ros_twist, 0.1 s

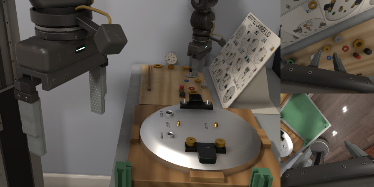R 502 -329 335, 0 0 -100, 0 -100 0, 110. L 338 611 59, 0 0 -100, -15 -99 0, 37. Base. Camera 777 -625 567, -45 78 -43, 86 50 2

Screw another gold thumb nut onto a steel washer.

right_twist: {linear: {x: 0.000, y: 0.000, z: 0.000}, angular: {x: 0.00, y: 0.00, z: 0.00}}
right_gripper: {position: 0.110}
left_twist: {linear: {x: 0.014, y: 0.006, z: -0.060}, angular: {x: 0.00, y: 0.00, z: 0.00}}
left_gripper: {position: 0.037}
cmd_vel: {linear: {x: 0.000, y: 0.000}, angular: {z: 0.00}}
